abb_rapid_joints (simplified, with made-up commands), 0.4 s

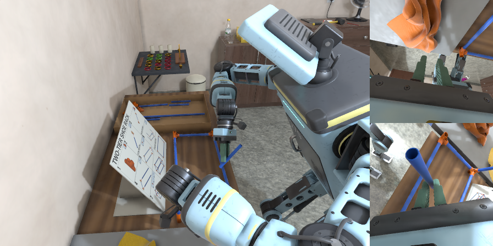R joints 107 48 -94 134 -106 50 128, 368 -51 121, 7 59 -80, 62 61 50, 11. L joints 121 47 -96 93 -67 106 -132, 449 278 170, -49 -1 -87, 1 -100 0, 22. Torso joints 392. Base. Camera 528 657 770, -1 -83 -55, -100 3 -3
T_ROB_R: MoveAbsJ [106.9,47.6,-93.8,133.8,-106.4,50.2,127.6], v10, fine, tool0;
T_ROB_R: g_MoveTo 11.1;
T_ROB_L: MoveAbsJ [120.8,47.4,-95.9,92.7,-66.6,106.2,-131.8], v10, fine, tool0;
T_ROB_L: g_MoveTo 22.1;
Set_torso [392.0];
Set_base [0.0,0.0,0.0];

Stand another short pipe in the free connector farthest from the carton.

T_ROB_R: MoveAbsJ [101.6,33.0,-91.2,129.0,-108.0,48.0,143.7], v300, fine, tool0;
T_ROB_R: g_MoveTo 0.0;
Set_base [0.0,-0.2,0.0];
